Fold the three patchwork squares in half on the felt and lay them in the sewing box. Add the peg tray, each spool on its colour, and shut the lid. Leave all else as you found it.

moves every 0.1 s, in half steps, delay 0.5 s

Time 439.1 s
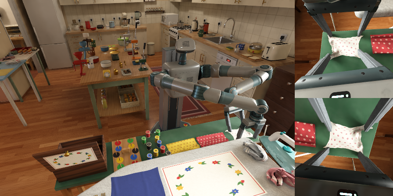C532 R661713439500600500598500522121e584639474 L656711461517586453406500466115e718633530

L492520517
L492520517508504505500
hold
L492520514508502505500
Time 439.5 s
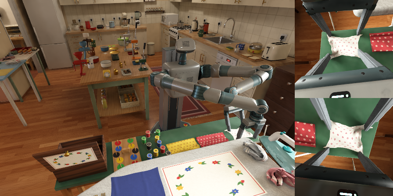C532 R661713439500600500598500522121e584639474 L656711462516587453405500468115e718633531

L494520513
hold
hold
hold
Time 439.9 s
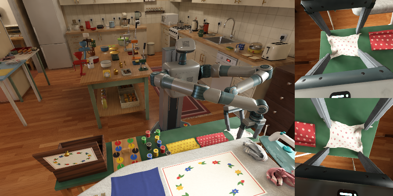C532 R661713439500600500598500522121e584639474 L655711463515587454405500470116e719633531

hold
L494520513
hold
L494520516
hold
L494520516
L495520518508498505500
L493520519
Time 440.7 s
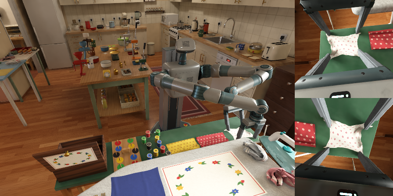C532 R661713439500600500598500522121e584639474 L655711463514588454404500470115e719633531

L493520519
L495520518508498505500
L493520519
L493520519508498505500
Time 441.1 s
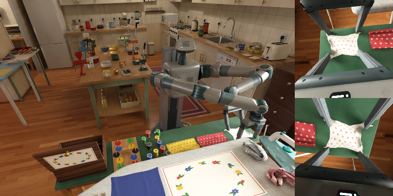C532 R661713439500600500598500522121e584639474 L655711464514588454404500470115e719633531

L494520520508498505500
L494520520510498505500
L494520520510498505503e500502500
L494520520510498505503
